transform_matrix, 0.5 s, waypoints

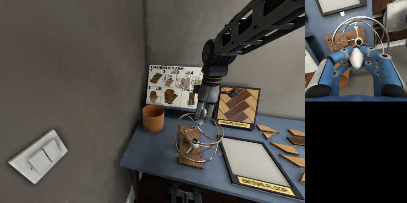R 709 94 285, 0 -2 -100, -98 17 0, 13, tips 19 -13 146, 18 16 146, -18 12 146, -18 -11 145. Base. Camera 296 211 590, 83 20 -53, 23 -97 0
matrix: -0.173 -0.985 -0.001 0.709 -0.985 0.173 -0.020 0.094 0.020 -0.002 -1.000 0.285; gripper: 0.013; thumb: 0.019 -0.013 0.146; index: 0.018 0.016 0.146; middle: -0.018 0.012 0.146; ring: -0.018 -0.011 0.145
base: 0.000 0.000 0.000

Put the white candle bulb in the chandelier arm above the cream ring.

matrix: 0.062 -0.998 -0.007 0.695 -0.998 -0.062 -0.026 0.096 0.026 0.009 -1.000 0.215; gripper: 0.000; thumb: 0.017 -0.004 0.142; index: 0.019 0.003 0.141; middle: -0.017 0.002 0.143; ring: -0.017 -0.002 0.142
